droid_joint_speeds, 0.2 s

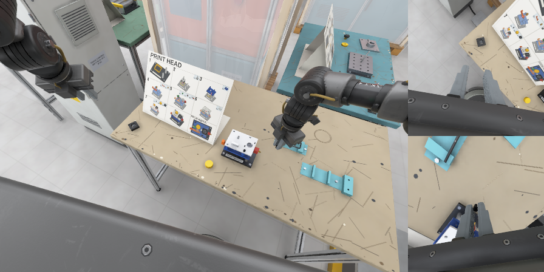R joints 86 18 -108 81 -71 -1 26, 558 -167 975, 0 0 -100, -79 -61 1, 9. L joints 139 68 -132 133 -79 -8 -8, 437 464 1194, 36 15 -92, 39 -92 0, 27. Torso joints 892. Base. Head 14 55. Camera 120 18 1577, 55 14 -82, 25 -97 0

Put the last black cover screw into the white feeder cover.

[0.10, -0.68, -0.13, -0.60, 0.04, 0.29, 0.49, 1.00, -0.02, 0.01, -0.01, 0.00, 0.01, -0.02, -0.01, 0.76, 0.008, 0.000, 0.000, 0.00, 0.00, 0.00]
